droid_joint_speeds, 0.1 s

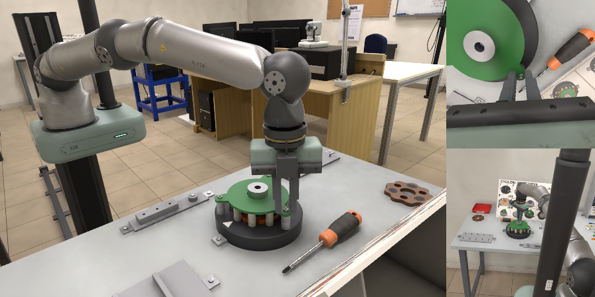R joints -11 73 21 32 -21 75 -115, 748 216 78, 4 1 -100, 67 74 3, 15. Torso joints 571. Base. Camera 1055 -118 389, -76 51 -40, 58 81 -6

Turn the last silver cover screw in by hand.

[0.00, 0.01, 0.00, -0.02, 0.00, 0.01, 0.00, 0.97, 0.000, 0.000, 0.000, 0.00]
